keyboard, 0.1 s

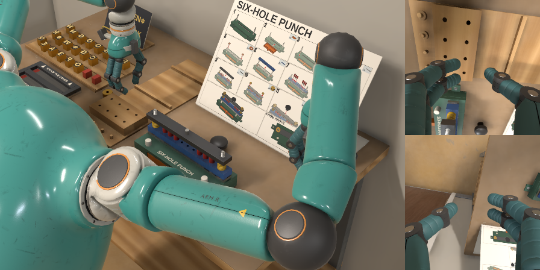R 215 696 759, 0 100 0, -86 0 50, 40, tips 0 -29 146, 12 28 146, -12 28 146. L -183 806 1185, 1 100 -1, 65 0 76, 31, tips 0 25 145, 12 -24 146, -12 -24 147. Base. Camera 909, 0 64 77, 100 -1 0

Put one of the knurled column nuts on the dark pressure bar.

L> a15 f6 w18
